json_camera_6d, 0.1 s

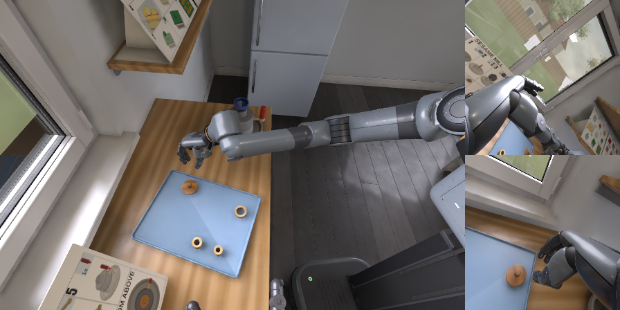R -136 24 795, -12 71 69, -86 -42 29, 27, tips 17 25 124, 26 69 124, 6 69 125, -13 40 67. L 6 200 326, -24 -80 55, 97 -18 16, 96, tips 17 13 122, 29 -106 124, 6 -107 125, -18 -107 121. Camera 1653, 1 -61 -79
{"right": {"position": [-0.136, 0.024, 0.795], "rotation": [-0.494, 0.560, -0.665, -0.861, -0.419, 0.287], "gripper": 0.027, "thumb": [0.017, 0.025, 0.124], "index": [0.026, 0.069, 0.124], "middle": [0.006, 0.069, 0.125], "ring": [-0.013, 0.040, 0.067]}, "left": {"position": [0.006, 0.200, 0.326], "rotation": [0.030, -0.575, -0.817, 0.970, -0.180, 0.162], "gripper": 0.096, "thumb": [0.017, 0.013, 0.122], "index": [0.029, -0.106, 0.124], "middle": [0.006, -0.107, 0.125], "ring": [-0.018, -0.107, 0.121]}}

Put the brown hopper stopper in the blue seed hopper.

{"right": {"position": [-0.149, 0.054, 0.798], "rotation": [-0.423, 0.611, -0.669, -0.903, -0.349, 0.252], "gripper": 0.027, "thumb": [0.017, 0.025, 0.124], "index": [0.025, 0.069, 0.125], "middle": [0.006, 0.069, 0.125], "ring": [-0.013, 0.041, 0.067]}, "left": {"position": [0.006, 0.200, 0.325], "rotation": [0.030, -0.575, -0.818, 0.970, -0.179, 0.162], "gripper": 0.096, "thumb": [0.017, 0.013, 0.122], "index": [0.029, -0.106, 0.124], "middle": [0.006, -0.107, 0.125], "ring": [-0.018, -0.107, 0.121]}}
